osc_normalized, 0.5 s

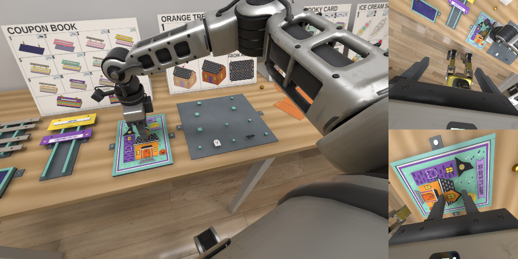R 474 -42 40, 0 0 -100, 97 -23 0, 41. L 362 178 454, 0 0 -100, 0 -100 0, 110. Base. Head -27 48. Camera 110 -36 406, 59 -30 -75, -46 -89 0

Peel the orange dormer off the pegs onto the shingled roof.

[-0.001, 0.000, -0.118, 0.000, 0.000, 0.000, 0.44, 0.000, 0.000, 0.000, 0.000, 0.000, 0.000, -1.00, 0.000, 0.000, 0.000, 0.000, 0.000]
